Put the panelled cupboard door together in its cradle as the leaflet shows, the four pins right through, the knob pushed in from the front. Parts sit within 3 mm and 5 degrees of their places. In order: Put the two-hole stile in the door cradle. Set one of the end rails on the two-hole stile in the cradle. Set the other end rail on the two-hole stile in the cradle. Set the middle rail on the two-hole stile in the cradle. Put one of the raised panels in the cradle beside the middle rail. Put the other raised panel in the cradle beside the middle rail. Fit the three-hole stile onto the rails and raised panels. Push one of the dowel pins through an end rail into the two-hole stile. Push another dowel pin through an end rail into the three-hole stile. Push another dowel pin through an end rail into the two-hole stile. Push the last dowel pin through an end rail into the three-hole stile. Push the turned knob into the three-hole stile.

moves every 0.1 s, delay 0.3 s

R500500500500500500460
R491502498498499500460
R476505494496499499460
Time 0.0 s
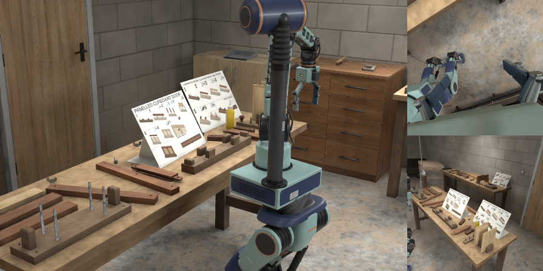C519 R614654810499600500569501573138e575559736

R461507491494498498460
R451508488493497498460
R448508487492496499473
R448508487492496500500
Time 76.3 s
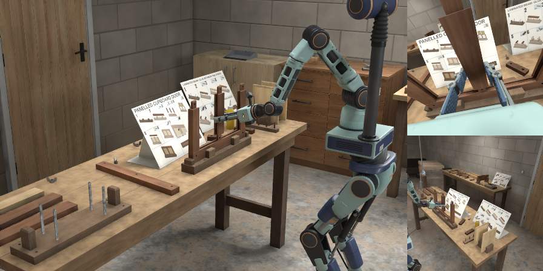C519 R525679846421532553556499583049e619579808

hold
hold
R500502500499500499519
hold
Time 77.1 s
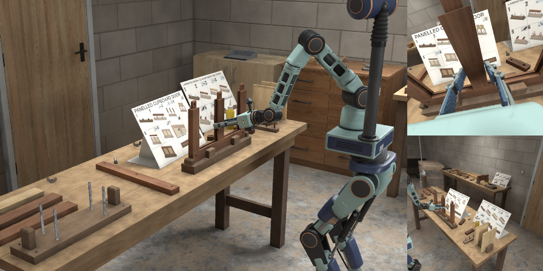C519 R525685846421532553556499583067e616582807

R507497496
R517493489
R526490489499501499477
R531491498497501496500
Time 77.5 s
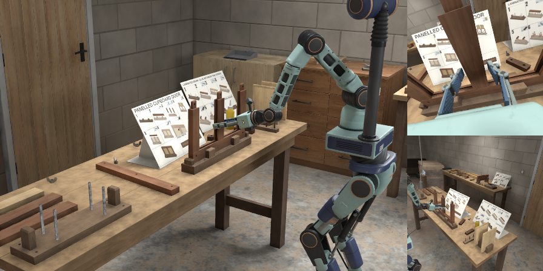C519 R526684845421532553556499583068e617581807

R533494513495502491500
R534497527494502488500
R533501538493502487500
R531504544492502487500
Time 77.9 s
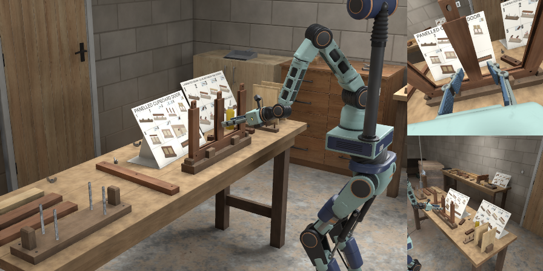C519 R539680845424539553557499582068e627572810

R530506546492501487500
R530506545493501488500
R530505545494501489500
R531503545494500489500
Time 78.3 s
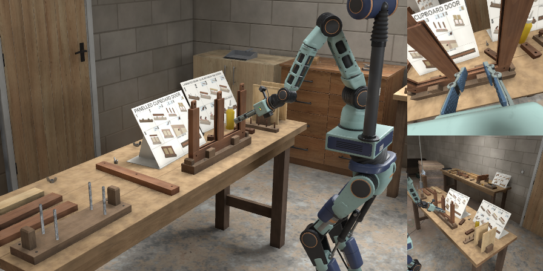C519 R553682863435558549558497582045e639563823

R530501546495500490500
R528498547495500491500
R525497546495499492500
R523495545496499493500
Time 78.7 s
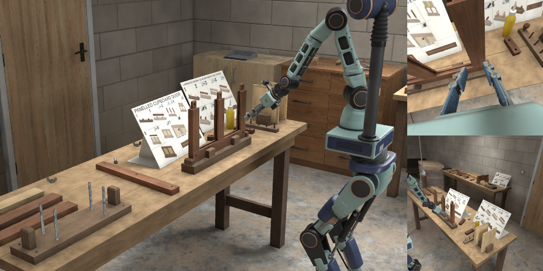C519 R566683882445572543557495582045e648559832

R522492547496500493500
R519489548496500493500
R517487550496499493500
R515485550497500493500
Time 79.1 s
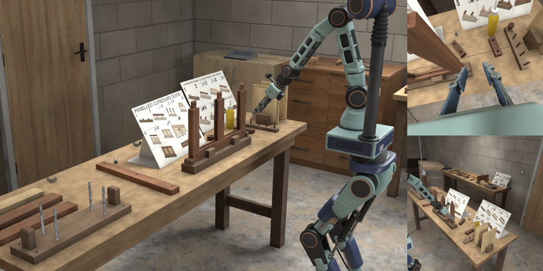C519 R575681902453581536555494583045e654558841

R512483550497501493500
R509482549496501494500
R508481550496501494500
R507479550496501495500
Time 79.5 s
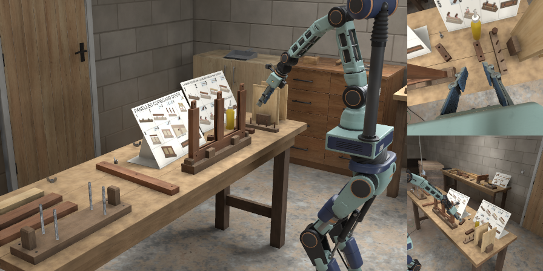C519 R581674924462587531554493584045e654560850

R506478549496501495500
R507479548495502495500
R507479548495502496500
R508480549496502496500
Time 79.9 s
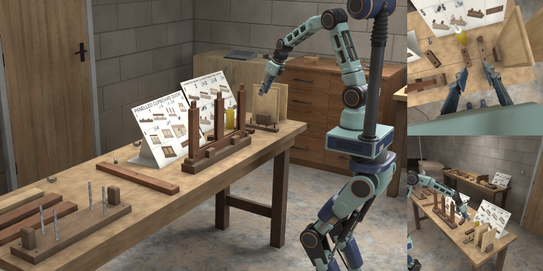C519 R584665946470592525554495584045e649565861

R510482548496501497500
R510487546496501497500
R510495538497501498500
R505510522498501499500
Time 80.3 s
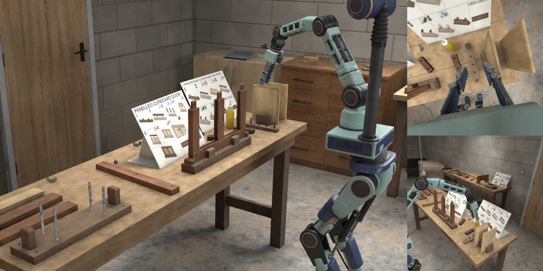C519 R587656967477596518556498583045e643575877

R501517507
R499511501
hold
hold
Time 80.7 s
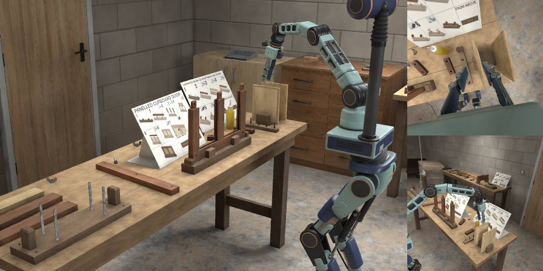C519 R590659978479597514557500582045e641586888

hold
R501511504500499500500
R503522508499498500500
R503525508
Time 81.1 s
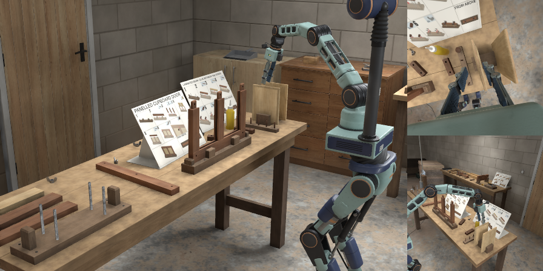C519 R590660978479597515557500582045e641585888

R502521505
R501518501
R500517501
R500511500
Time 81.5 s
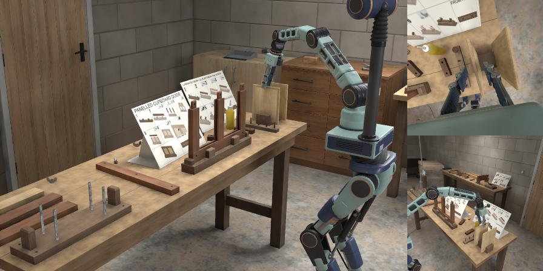C519 R591669981479597513555501583045e641589891

hold
hold
R500499500500499501460
R500500500500499501460
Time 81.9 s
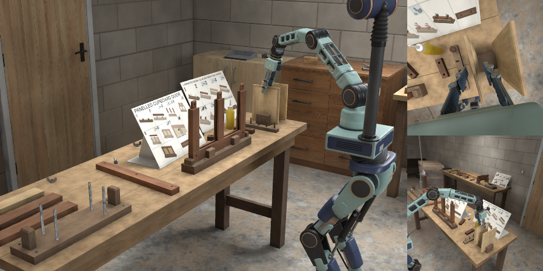C519 R591674981479597513556501583045e640590892

R500500500500500500460
R499500500500500500467
hold
R500500500500500500500
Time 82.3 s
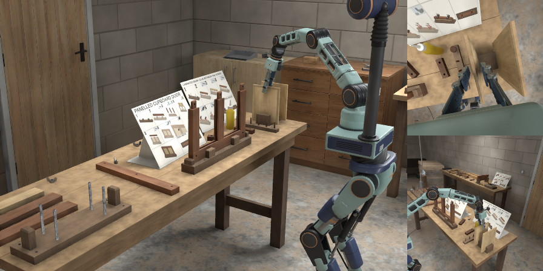C519 R591674981478597513555501583020e641590892

hold
hold
R500490500
R500480500
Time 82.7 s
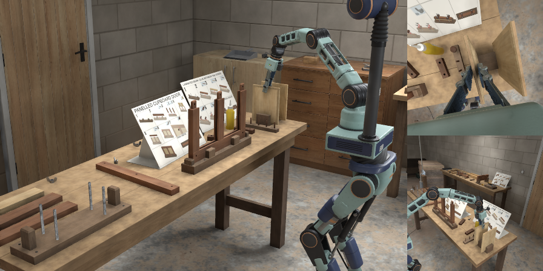C519 R591674981478597513555501584017e641590892

R500469500
R502464499
R508459495
R516458488
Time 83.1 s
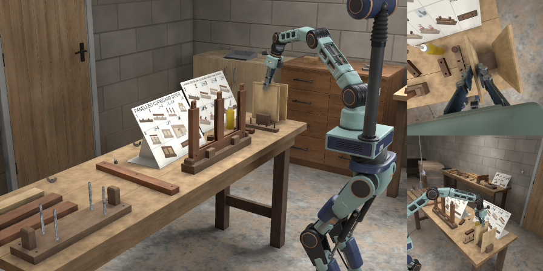C519 R591667981478597513555501584017e641589891

R527465481e513471476
R535477476e517468471
R537488474
R536495474
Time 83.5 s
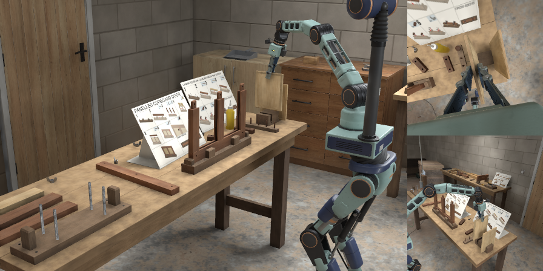C519 R598650976478597514555501584017e646580885

R530499478
R522500485
R511499492
hold
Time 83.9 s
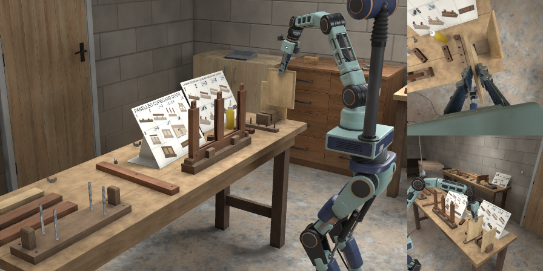C519 R613647966478596514555501584017e655568873

hold
hold
B501501500
B508503500
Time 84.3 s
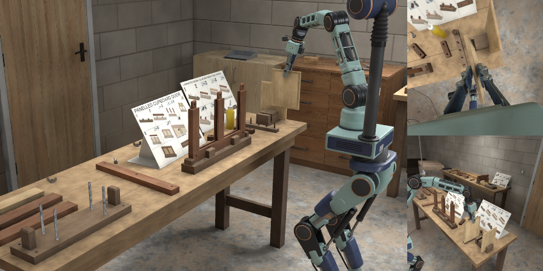C519 R616648964478597513555501584017e656567871

B521507500
B535511500
B546515499
R499500500 B552517499
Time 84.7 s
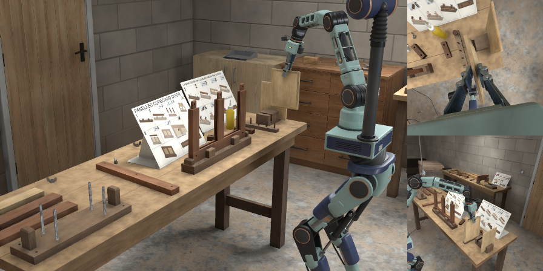C519 R612647965478597514555501584017e652567872

B553517499
B551516500
B542514500
B531510500
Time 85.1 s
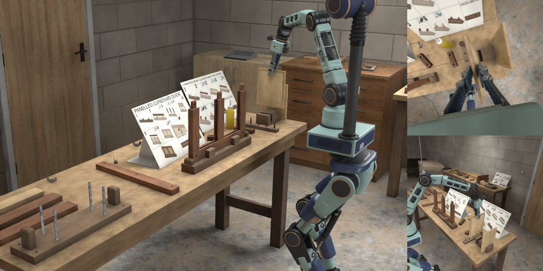C519 R590648972478597513555501583017e630567879

B516505500
hold
hold
hold
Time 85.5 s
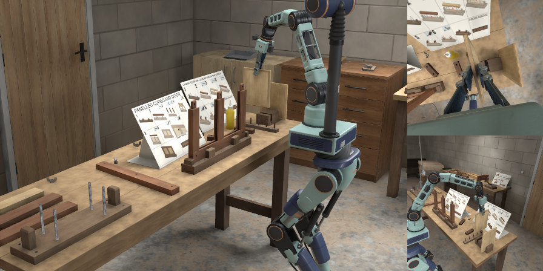C519 R575648976479597513555501583017e616567883

hold
hold
hold
R493486493499496500500
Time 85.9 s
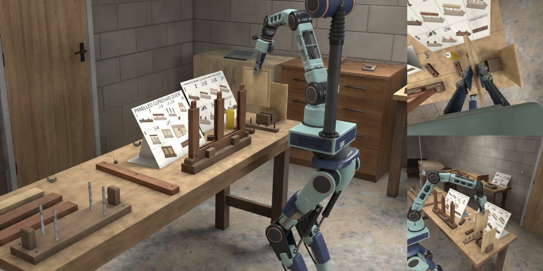C519 R576648976478597513555501583017e616567883

R485473486499492500500
R478464478499490501500
R474463473499488502500
R472463470499487502500
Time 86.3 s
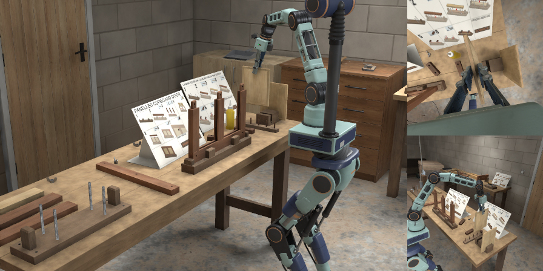C519 R573642973478597511550502587017e616567882

R471465468499487503500
R471468466499487503500
R472470464499487503500
R472473461499488504500
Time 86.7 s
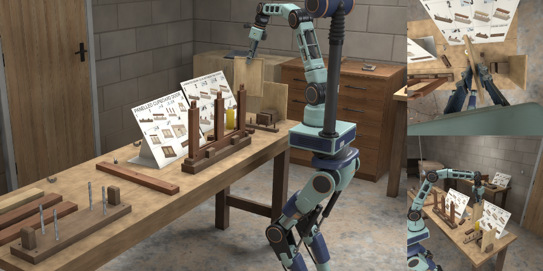C519 R561627960474596505533504594017e616564877

R472475460500488504500
R473476459500488504500
R473477458500488503500
R475478457500488503500
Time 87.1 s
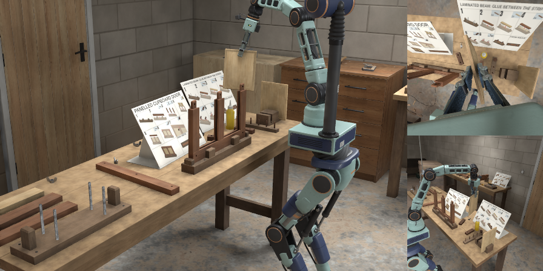C519 R549615943469595499514506599017e617562870

R476478455500488503500
R477479454500489502500
R478480454500489502500
R479480453501488502500
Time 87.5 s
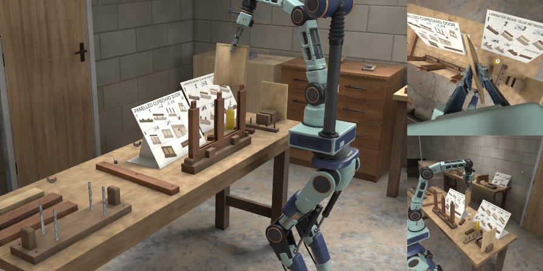C519 R538605924465594493496506600017e618559864

R481480452501489502500
R483481451500489501500
R484482452500489500500
R485484451501488500500
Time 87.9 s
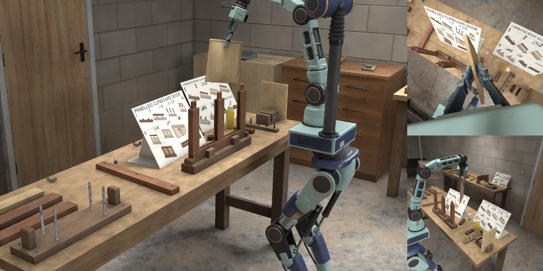C519 R529597903465593488479504598017e619558858

R486485450501488500500
R488485449500488500500
R489487448500488499500
R491490447500488499500
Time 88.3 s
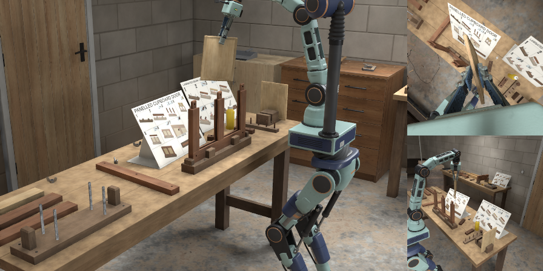C519 R523590881469594484462503592017e617558855

R493493447501487499500
R495497447501486499500
R496502446501486499500
R498509446501485498500
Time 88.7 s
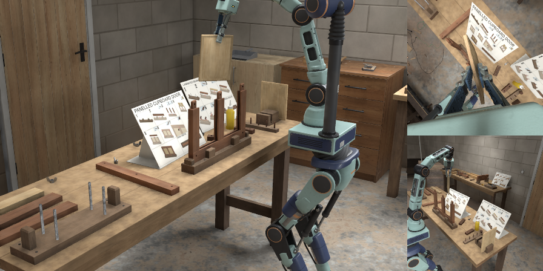C519 R519586858474595480445502584017e614558852

R499514449502485498500
R499519453502486499500
R500522457502487500500
R501520467502489500500
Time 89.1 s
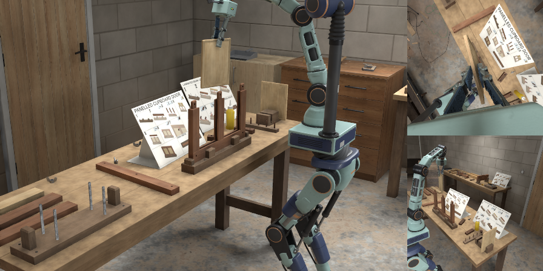C519 R518589834481596479428502569017e611559848

R501517478501492500500
R501510490500496500500
hold
hold
